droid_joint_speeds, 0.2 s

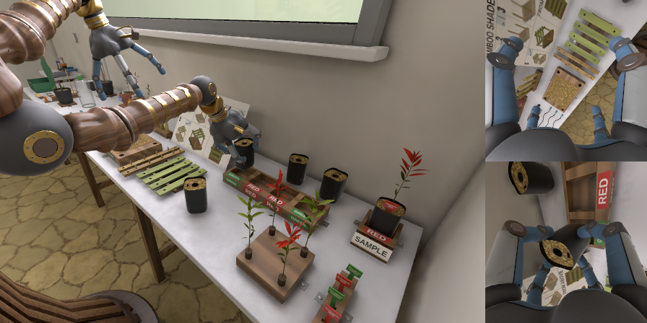R joints -24 7 10 86 -16 -63 -109, 725 -141 152, 54 -10 -84, -47 79 -39, 69, tips 0 -47 178, 44 -1 177, 0 42 177, -49 0 178. L joints -90 40 109 135 -27 -100 32, 520 204 367, 32 -3 -95, -31 -95 -8, 195, tips 0 110 179, 110 0 179, 0 -110 179, -110 0 179. Torso joints 694. Base. Camera 157 -636 561, 64 56 -53, 67 -74 2

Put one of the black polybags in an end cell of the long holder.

[0.01, 0.14, -0.02, -0.31, -0.01, 0.16, -0.02, 0.72, 0.000, 0.007, -0.007, 0.000, 0.000, 0.000, 0.000, 0.000, 0.000, 0.000, 0.000, 0.000, -0.01, 0.00, 0.01, 0.01, 0.00, 0.00, 0.00, 0.00, 0.000, 0.000, 0.000, 0.000, 0.000, 0.000, 0.000, 0.000, 0.000, 0.000, 0.000, 0.000, 0.000, 0.000, 0.000, 0.00]
